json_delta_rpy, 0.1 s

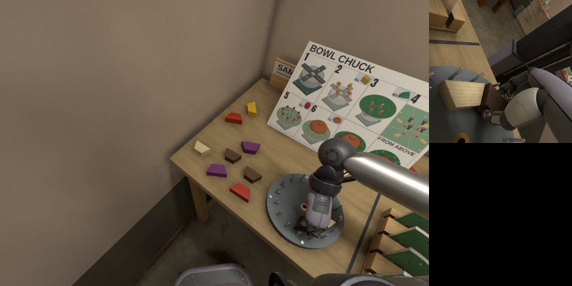R 231 -261 904, -1 2 -100, -93 37 2, 16, tips 13 20 104, 13 59 105, 6 38 52, -8 36 47. Base. Head -6 54. Camera 122 -10 1444, 58 -6 -81, -10 -100 0

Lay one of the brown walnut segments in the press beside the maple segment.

{"arm": {"position": {"x": -0.1, "y": 0.0, "z": -2.0}, "grip": 0.01}}
